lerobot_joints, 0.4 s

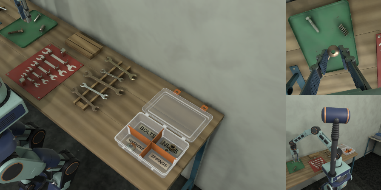R joints -31 44 17 84 -15 53 50, 453 386 894, 1 1 -100, 4 -100 -1, 32. Torso joints 347. Base. Camera -140 -866 1851, 48 40 -79, 64 -77 0
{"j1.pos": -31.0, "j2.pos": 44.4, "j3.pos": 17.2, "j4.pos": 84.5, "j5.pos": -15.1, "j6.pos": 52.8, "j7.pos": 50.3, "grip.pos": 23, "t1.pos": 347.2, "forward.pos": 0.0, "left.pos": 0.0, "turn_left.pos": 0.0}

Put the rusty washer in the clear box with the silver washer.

{"j1.pos": -20.2, "j2.pos": 33.5, "j3.pos": 19.2, "j4.pos": 99.9, "j5.pos": -14.0, "j6.pos": 48.9, "j7.pos": 43.3, "grip.pos": 0, "t1.pos": 347.4, "forward.pos": 0.0, "left.pos": 0.0, "turn_left.pos": 0.0}
